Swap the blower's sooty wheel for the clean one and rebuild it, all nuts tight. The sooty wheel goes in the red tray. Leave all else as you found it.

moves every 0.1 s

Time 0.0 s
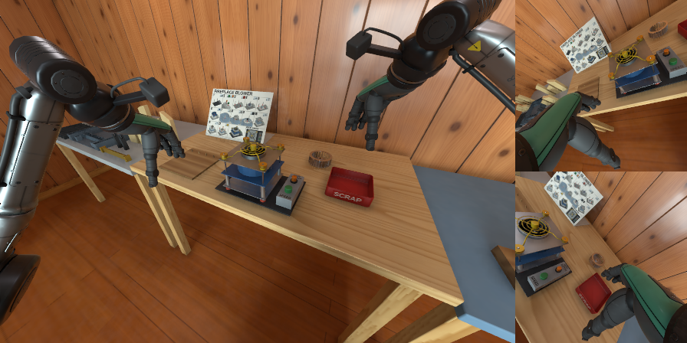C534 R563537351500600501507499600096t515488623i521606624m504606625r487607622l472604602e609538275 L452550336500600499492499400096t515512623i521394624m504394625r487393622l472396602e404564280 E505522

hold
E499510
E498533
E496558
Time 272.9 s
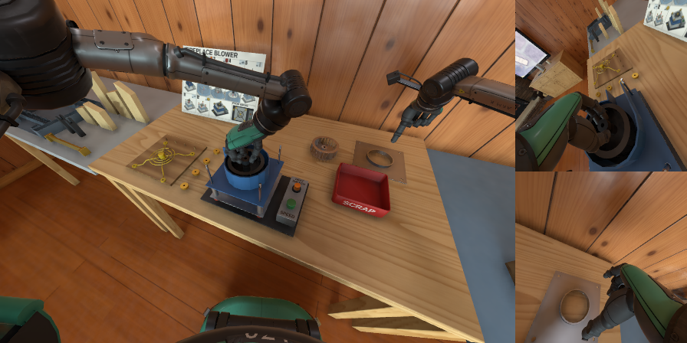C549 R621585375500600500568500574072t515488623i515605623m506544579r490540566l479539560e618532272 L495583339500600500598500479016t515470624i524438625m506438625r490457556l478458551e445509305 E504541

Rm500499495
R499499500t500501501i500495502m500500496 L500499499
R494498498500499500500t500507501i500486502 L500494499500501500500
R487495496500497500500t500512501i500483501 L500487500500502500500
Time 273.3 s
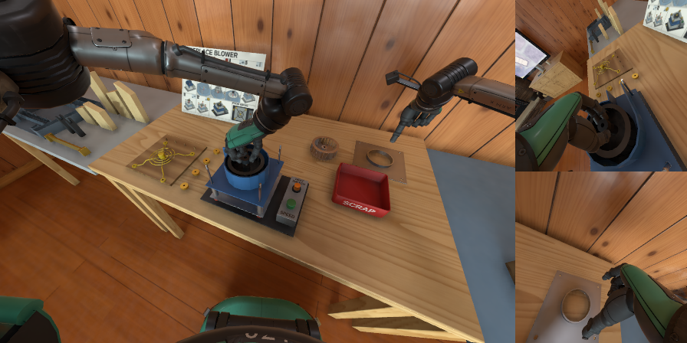C549 R619584374500600500567500574063t515491624i515595626m506544574r490540566l479539560e618532272 L495581339500600500598500478016t515470624i524438625m506438625r490457556l478458551e445508304 E504541

R479492494500496500500t500514501i500487500 L500478499500503500500e497485494
R472490493500494500500i500490500 L499471499500505500500e498474489
R465489491500493500500i500488500 L492466503500510500500e490471486
R459486489500491500500t500503498i500488500 L482464507500516500500
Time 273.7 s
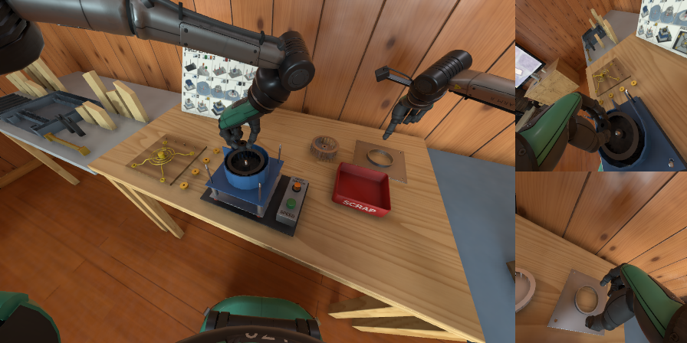C549 R606580371500600500560500580043t516504625i515579625m506544574r490540566l479539560e620531270 L492568340500600500594500467016t515470624i524438625m506438625r490457556l478458551e443499300 E504541

R453485487500490500500t500508499i500489500 L468473513500522500500
R449483486500490501500t500511500i500495500 L456484519500528500500
R447483487499489501500t500512500i500496500 L449493523501530501500
R447483487499489500500t500511500 L448497523501530501500
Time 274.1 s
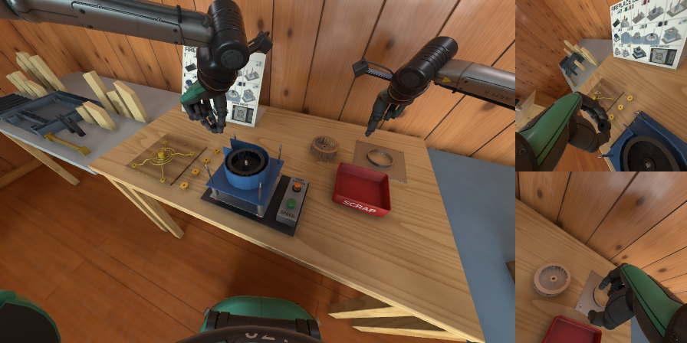C549 R584573365500600500546500589027t515516624i515572625m506544574r490540566l479539560e620529270 L474562348500600500573500432016t515470624i524438625m506438625r490457556l478458551e421496293 E504541

R447483486499489500500t499500500i500497500 L449498523501530501500
R448483486500489501500t500507499i501488498m500500498r500500498l500500499e491490511 L449499523500530501500
R448484486500489501500t500502500i500499500m501500500r500501500l500501500 L450500522500530501500
R449484486499489500500t500505500i499502500m500500501r500500501l500500501 L451500522501529500500
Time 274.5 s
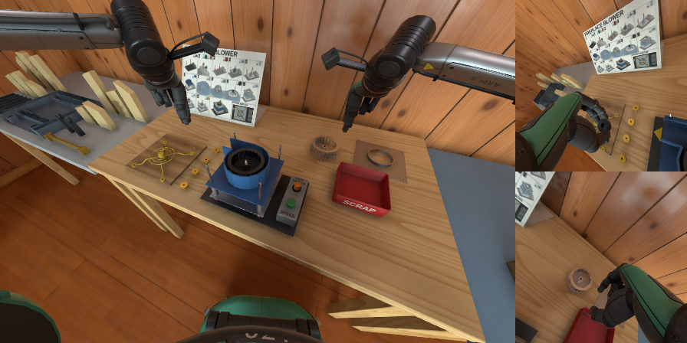C549 R564566359500600501533499594018t515521624i516565625m506543573r490540565l479539559e616525274 L455562357500600499541499409016t515470624i524438625m506438625r490457556l478458551e398505280 E504541

R448486486499489500500i499506501m500500501r500500501l500500501 L454500521501526500500e469520472
R447489486500489501500 L458501519501523500500
R447492486500489501500 L464500516501521500500
R446495485499489500500 L469501514500518500500
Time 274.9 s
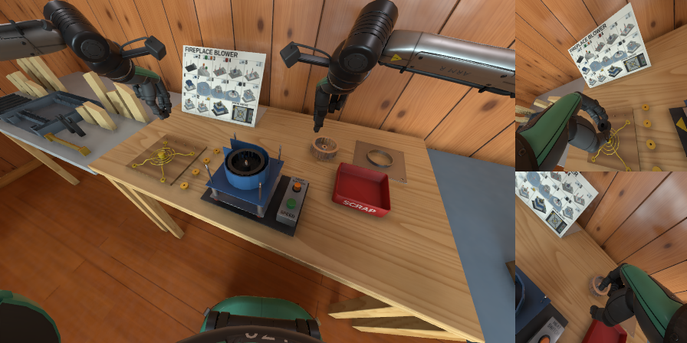C549 R539561352500600500515500599019t515523624i515570626m506544574r490540566l479539560e609522282 L435563366500600500503500400016t515470624i524438625m506438625r490457556l478458551e388513271 E504541

R446497486500490500500 L474500512501515500500
R446499486500490501500 L478500510501513501500
R447500486500489501500 L483499507501510501500
R450501486500489500500 L488499505500507500500
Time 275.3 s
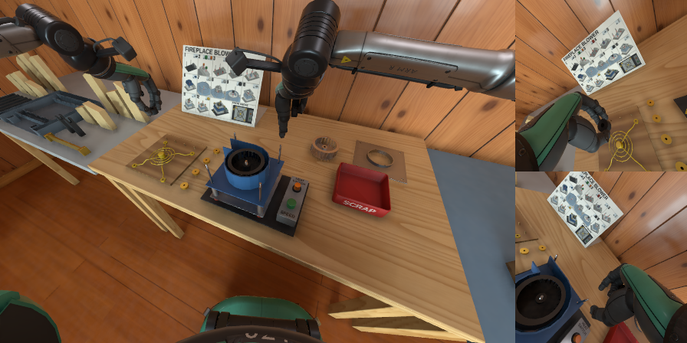C549 R516561346500600500499500600019t515523624i515570626m506544574r490540566l479539560e598521290 L426563369500600500485500401016t515470624i524438625m506438625r490457556l478458551e386516269 E504541

R454503487500490500500 L494500503500504500500
R458505488500492501500 L498500501
R465509490500493501500
R472514492500493500500
